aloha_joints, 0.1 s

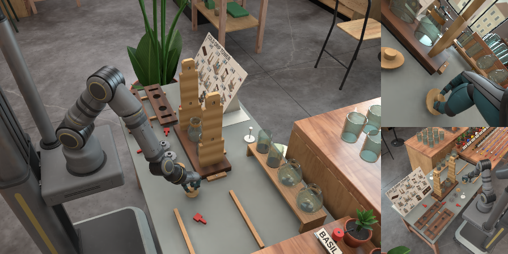R joints 30 30 -13 125 100 29 -133, 405 -203 29, 0 0 -100, 100 0 0, 9, tips 13 23 104, 13 52 105, 6 38 53. Torso joints 469. Base. Camera 169 -904 1011, 24 70 -67, 94 -34 -3
[0.524, 0.520, -0.221, 2.187, 1.752, 0.511, -2.324, 0.11, 0.013, 0.023, 0.104, 0.013, 0.052, 0.105, 0.006, 0.038, 0.053, 0.469, 0.000, 0.000, 0.000]

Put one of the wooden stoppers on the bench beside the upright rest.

[0.524, 0.520, -0.221, 2.186, 1.752, 0.510, -2.324, 0.17, 0.013, 0.019, 0.104, 0.013, 0.056, 0.105, 0.006, 0.038, 0.053, 0.469, 0.000, 0.000, 0.000]
